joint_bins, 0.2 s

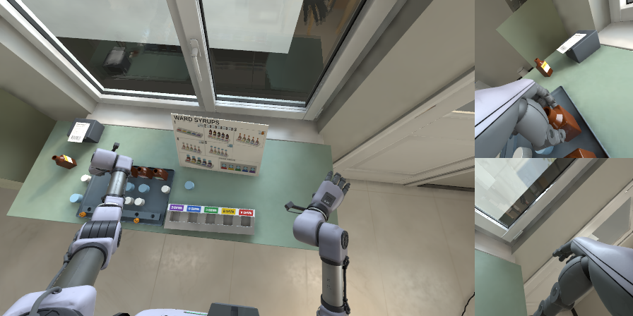R joints -26 7 135 139 58 -140, 390 -304 244, 37 -38 -85, 75 -42 52, 96, tips 15 -12 123, 26 105 124, 5 106 125, -16 106 122, -40 102 103. L joints 16 28 50 -11 -62 87, 426 642 76, 0 0 -100, -1 -100 0, 36, tips 15 -21 124, 23 -73 125, 5 -72 125, -12 -41 58, -27 -38 53. Torso joints 609. Base. Camera 216 6 916, 36 4 -93, 10 -99 0

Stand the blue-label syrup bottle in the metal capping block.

128 128 128 128 128 128 255 128 128 128 128 128 128 128 128 128 128 128 128 128 128 128 128 128 127 128 129 128 57 128 128 128 128 128 128 128 128 128 128 127 128 128 127 127 128 128 128 128
